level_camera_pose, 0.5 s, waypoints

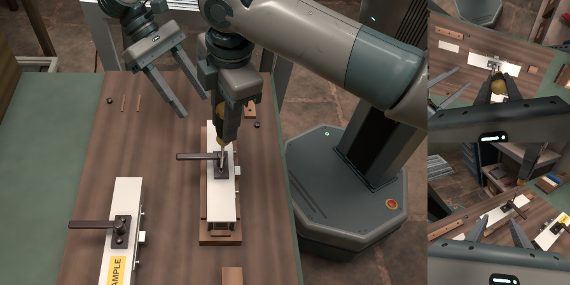R -31 610 555, 56 67 -49, -65 0 -76, 60. L 31 531 427, 0 100 0, 42 0 -91, 33. Base. Camera 790, 2 80 59, 100 -2 0
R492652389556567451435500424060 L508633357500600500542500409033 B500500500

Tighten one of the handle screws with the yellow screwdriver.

L508632357500600500599500489023
